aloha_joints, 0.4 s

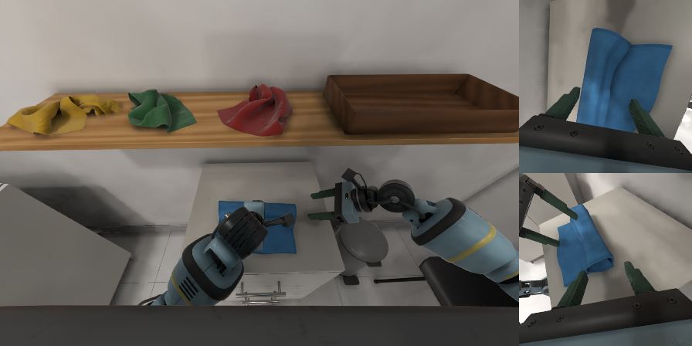R joints 52 54 -42 112 -92 51 -41, 470 -171 842, 23 74 -63, 95 -30 0, 66. L joints 40 1 -47 121 -5 -102 -48, 424 -1 833, 52 -15 -84, -85 4 -53, 88. Torso joints 418. Base. Head 0 49. Camera 185 0 1323, 66 0 -75, 0 -100 0
[0.704, 0.019, -0.819, 2.112, -0.093, -1.789, -0.844, 0.80, 0.914, 0.947, -0.737, 1.950, -1.609, 0.888, -0.712, 0.60, 0.418, 0.000, 0.000, 0.000, 0.002, 0.851]

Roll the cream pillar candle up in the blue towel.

[0.850, -0.075, -0.656, 1.840, 0.105, -1.862, -0.920, 0.83, 0.914, 0.947, -0.737, 1.949, -1.608, 0.888, -0.713, 0.60, 0.418, 0.000, 0.000, 0.000, 0.002, 0.849]
